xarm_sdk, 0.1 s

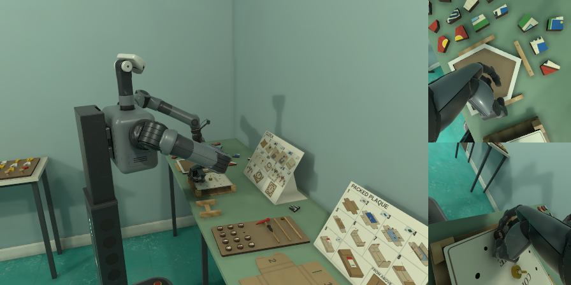R 425 117 41, 1 1 -100, -40 91 0, 10, tips 17 27 107, 26 64 109, 6 44 72, -13 40 64. L 601 355 107, 8 -70 -71, -8 -71 70, 14, tips 17 -25 107, 26 -68 109, 6 -44 74, -13 -40 67. Base. Camera -291 -1381 830, 46 83 -32, 87 -49 -2
right.set_servo_cartesian([425.4, 116.6, 40.7, 179.9, 0.5, -156.2])
right.set_gripper_position(89)
right.move_thumb(17.0, 27.3, 107.1)
right.move_index(25.5, 63.9, 108.7)
right.move_middle(5.6, 43.8, 71.8)
right.move_ring(-13.2, 40.4, 63.7)
left.set_servo_cartesian([601.4, 354.9, 107.4, 135.2, -6.5, -0.3])
left.set_gripper_position(127)
left.move_thumb(17.0, -25.0, 107.3)
left.move_index(25.9, -67.7, 108.5)
left.move_middle(5.6, -44.1, 74.4)
left.move_ring(-13.1, -40.2, 66.7)
base.move(0.0, 0.0, 0.0)

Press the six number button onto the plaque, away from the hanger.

right.set_servo_cartesian([425.1, 116.7, 40.7, 179.9, 0.6, -156.2])
right.set_gripper_position(0)
right.move_thumb(18.6, 31.8, 105.8)
right.move_index(25.5, 57.9, 106.5)
right.move_middle(5.6, 43.8, 69.4)
right.move_ring(-13.2, 40.4, 61.4)
left.set_servo_cartesian([601.3, 354.8, 107.5, 135.3, -6.6, -0.3])
left.set_gripper_position(124)
left.move_thumb(16.9, -25.0, 107.3)
left.move_index(25.6, -67.0, 108.5)
left.move_middle(5.6, -44.2, 74.0)
left.move_ring(-13.1, -40.2, 66.9)
base.move(0.0, -0.1, 0.0)
